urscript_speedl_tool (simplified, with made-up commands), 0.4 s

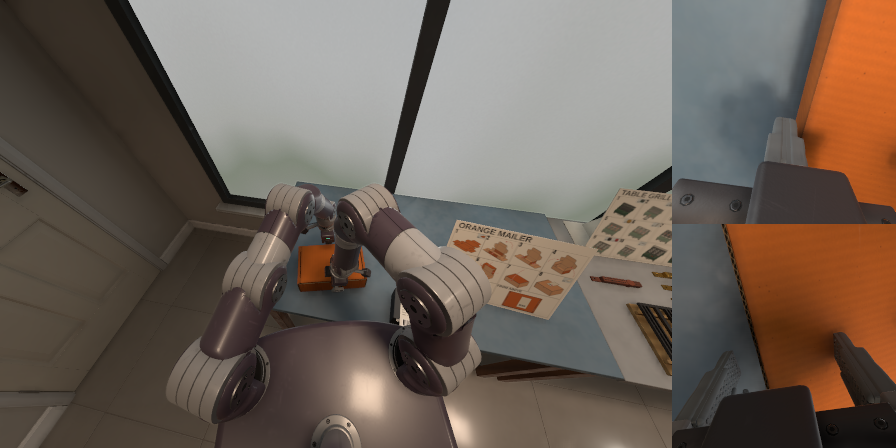R -4 786 351, -14 96 25, -7 -26 96, 94. L -31 789 509, 3 100 8, 8 8 -99, 0. Base. Camera 870, 0 80 60, 100 0 0

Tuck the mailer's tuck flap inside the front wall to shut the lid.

right: speedl(in_tool([-0.002, -0.004, 0.014, 0.00, -0.01, 0.00]), a=5)
right: rq_move(0)
left: speedl(in_tool([0.000, 0.000, 0.000, 0.00, 0.00, 0.00]), a=5)
left: rq_move(255)
set_base([0.000, 0.000, 0.000])
